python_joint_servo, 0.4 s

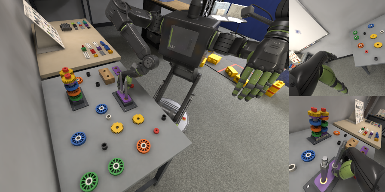R joints 112 12 -124 105 -97 95 8, 479 -128 56, 40 -1 -91, -3 -100 0, 8, tips 15 30 124, 15 64 126, 7 43 67, -10 40 60, -21 38 54. L joints 117 71 -75 112 89 -97 40, 418 328 308, 0 0 -100, -100 0 0, 96, tips 15 12 123, 21 -106 124, 4 -106 125, -13 -107 122, -28 -104 102. Torso joints 338. Base. Camera 874 250 565, -60 -36 -71, -57 82 7
right.servo_j([1.947, 0.210, -2.160, 1.839, -1.695, 1.660, 0.140])
right.gripper.move(0.008)
right.move_thumb(0.015, 0.030, 0.124)
right.move_index(0.015, 0.064, 0.126)
right.move_middle(0.007, 0.043, 0.067)
right.move_ring(-0.010, 0.040, 0.060)
right.move_little(-0.021, 0.038, 0.054)
left.servo_j([2.046, 1.244, -1.303, 1.950, 1.562, -1.690, 0.699])
left.gripper.move(0.096)
left.move_thumb(0.015, 0.012, 0.123)
left.move_index(0.021, -0.106, 0.124)
left.move_middle(0.004, -0.106, 0.125)
left.move_ring(-0.013, -0.107, 0.122)
left.move_little(-0.028, -0.104, 0.102)
torso.move(0.338)
base.move(0.000, 0.000, 0.000)

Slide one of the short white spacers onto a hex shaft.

right.gripper.move(0.019)
right.move_thumb(0.015, 0.022, 0.124)
right.move_index(0.015, 0.072, 0.126)
right.move_middle(0.007, 0.043, 0.069)
right.move_ring(-0.010, 0.040, 0.062)
right.move_little(-0.021, 0.039, 0.056)
